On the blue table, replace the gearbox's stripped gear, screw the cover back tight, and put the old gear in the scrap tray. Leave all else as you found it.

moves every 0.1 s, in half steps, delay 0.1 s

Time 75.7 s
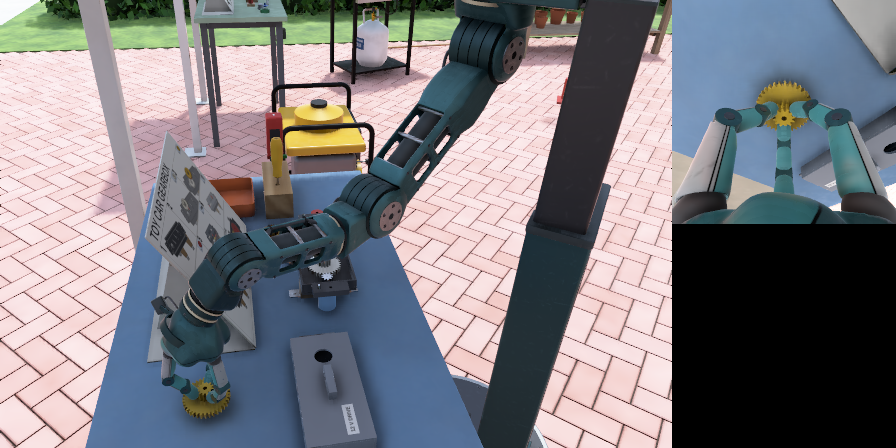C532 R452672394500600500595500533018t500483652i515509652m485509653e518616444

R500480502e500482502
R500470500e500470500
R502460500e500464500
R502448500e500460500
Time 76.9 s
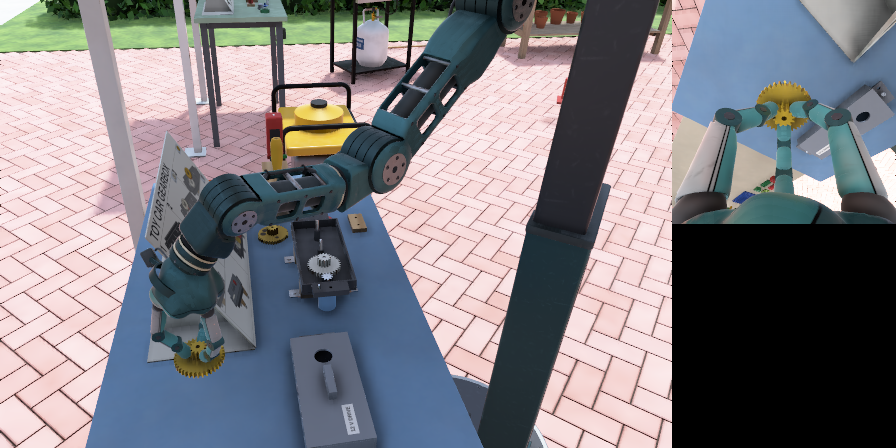C532 R452648394500600500595500533018t500483652i515509652m485509653e518595444

R500462500m509493495e500460500
R500462500m509493495e500460500
R500460500i492494496m509493495e500460500
R502460500m509493495e500460500
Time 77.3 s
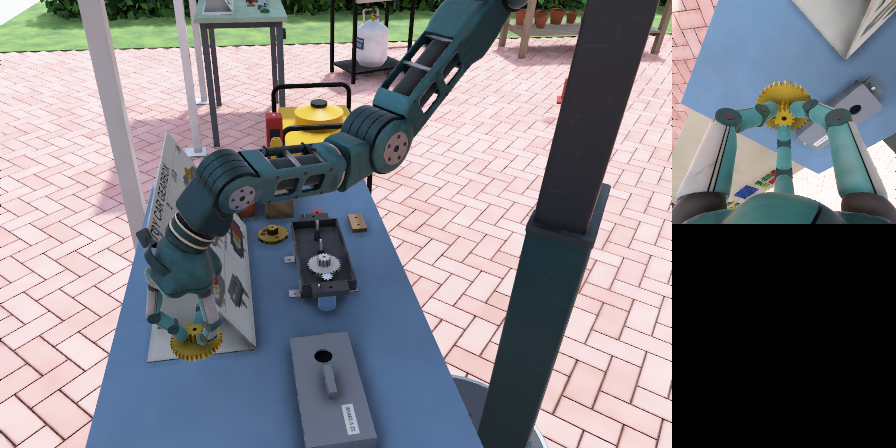C532 R452639395500600500595500533018t500483652i515509652m485509653e518587444

R502462500m509493495e500460500
R500470500i492494496m509493495e500460500
R500482500m509493495e500470500
Rm509493495
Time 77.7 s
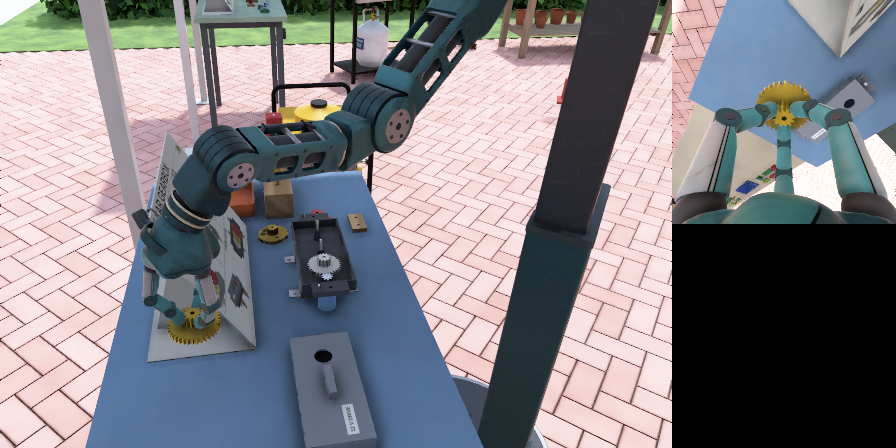C532 R452632394500600500595500533018t500483652i515509652m485509653e518578444

Rm509493495
R500498502m509492495
Ri492494495m509492495
Ri492494495m509492495
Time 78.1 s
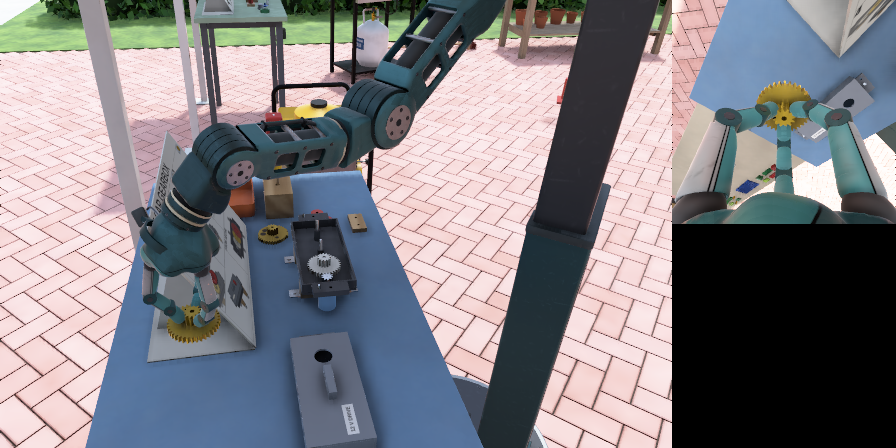C532 R452632395500600500595500533018t500483652i515509652m485509653e518576444

R504500506i492494495m509492495
R516504529500504500500i492494496m509492495
R529510554500508500500i492494496m509492495
R540514576500512500500i492494496m509492495
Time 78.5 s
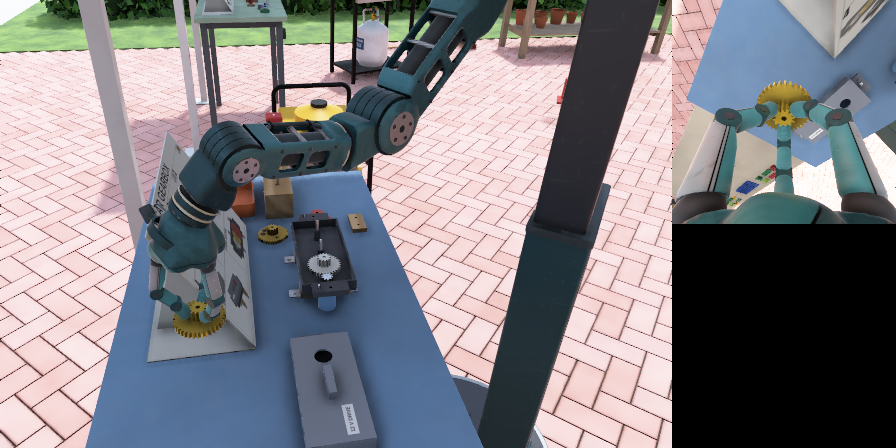C532 R454632399500600500595500531018t500483652i515509652m485509653e520579446

R545516591500514500500t500510496i490493495m511491494
R549518595500516498500t500511495i489492494m512490493
R549518593500518498500i488492493m513490492
R547520591502518500500i488492493m513490492
